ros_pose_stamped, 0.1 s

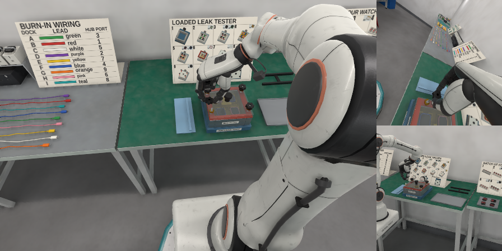R 503 14 160, 1 1 -100, 29 96 1, 10, tips 22 45 176, 22 89 178, 9 64 89, -14 60 80, -31 59 73. Base. Head -6 54. Camera 13 148 673, 59 -6 -81, -10 -99 0
pose: {position: {x: 0.5028, y: 0.0145, z: 0.1604}, orientation: {x: 0.147, y: 0.989, z: 0.006, w: 0.006}}
gripper: {position: 0.0101}
thumb: {thumb_x: 0.0218, thumb_y: 0.0453, thumb_z: 0.1762}
index: {index_x: 0.0216, index_y: 0.0890, index_z: 0.1783}
middle: {middle_x: 0.0094, middle_y: 0.0643, middle_z: 0.0890}
ring: {ring_x: -0.0141, ring_y: 0.0602, ring_z: 0.0800}
little: {little_x: -0.0310, little_y: 0.0591, little_z: 0.0726}
base: {forward: 0.0000, left: 0.0000, turn_left: 0.000}
head: {pan: -0.104, tilt: 0.941}

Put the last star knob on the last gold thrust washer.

pose: {position: {x: 0.4917, y: 0.0055, z: 0.1489}, orientation: {x: 0.139, y: 0.990, z: 0.001, w: -0.005}}
gripper: {position: 0.0000}
thumb: {thumb_x: 0.0226, thumb_y: 0.0572, thumb_z: 0.1733}
index: {index_x: 0.0231, index_y: 0.0773, index_z: 0.1752}
middle: {middle_x: 0.0093, middle_y: 0.0644, middle_z: 0.0889}
ring: {ring_x: -0.0148, ring_y: 0.0599, ring_z: 0.0804}
little: {little_x: -0.0302, little_y: 0.0587, little_z: 0.0731}
base: {forward: 0.0000, left: 0.0001, turn_left: 0.000}
head: {pan: -0.106, tilt: 0.941}
